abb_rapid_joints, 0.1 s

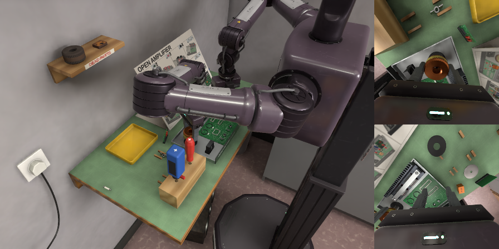R joints 106 37 -114 126 -71 1 38, 356 -120 92, 0 0 -100, -65 -76 0, 47. L joints 99 29 -113 113 -70 0 51, 397 94 59, 0 0 -100, 86 -51 0, 58. Torso joints 772. Base. Camera 33 731 804, 37 -62 -69, -86 -51 -1
T_ROB_R: MoveAbsJ [105.6,36.7,-114.2,126.5,-70.6,1.1,37.9], vmax, fine, tool0;
T_ROB_R: g_MoveTo 46.7;
T_ROB_L: MoveAbsJ [98.8,29.4,-113.3,113.4,-69.5,-0.5,51.5], vmax, fine, tool0;
T_ROB_L: g_MoveTo 58.3;
Set_torso [772.5];
Set_base [0.0,0.0,0.0];

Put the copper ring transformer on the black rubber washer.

T_ROB_R: MoveAbsJ [105.5,36.7,-114.2,126.5,-70.6,1.1,37.9], vmax, fine, tool0;
T_ROB_L: MoveAbsJ [98.2,29.3,-113.7,113.1,-69.1,-1.1,51.2], vmax, fine, tool0;
T_ROB_L: g_MoveTo 48.4;
Set_base [-0.1,-0.1,0.0];
